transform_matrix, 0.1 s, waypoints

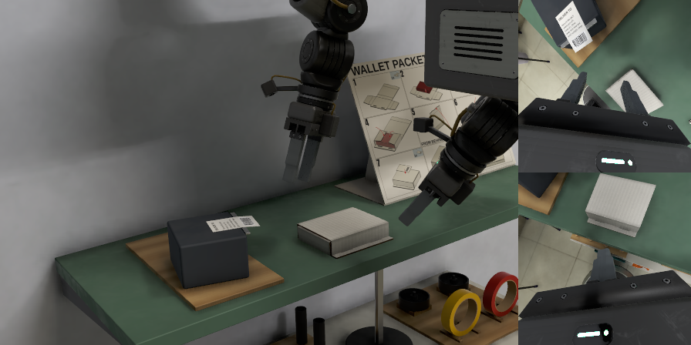R 279 50 78, 52 33 -79, 53 -85 0, 0. L 425 169 143, 0 33 -94, 52 -81 -28, 62. Camera -484 818 505, 81 -51 -30, -55 -84 -5
right matrix: 0.670 0.526 0.524 0.279 0.413 -0.851 0.325 0.050 0.617 -0.001 -0.787 0.078; gripper: 0.000
left matrix: 0.856 0.517 0.000 0.425 0.488 -0.808 0.331 0.169 0.171 -0.284 -0.944 0.143; gripper: 0.062

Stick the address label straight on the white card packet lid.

right matrix: 0.669 0.520 0.531 0.280 0.408 -0.854 0.324 0.051 0.622 0.000 -0.783 0.077
left matrix: 0.980 0.187 0.069 0.421 0.138 -0.885 0.445 0.201 0.145 -0.427 -0.893 0.149; gripper: 0.058
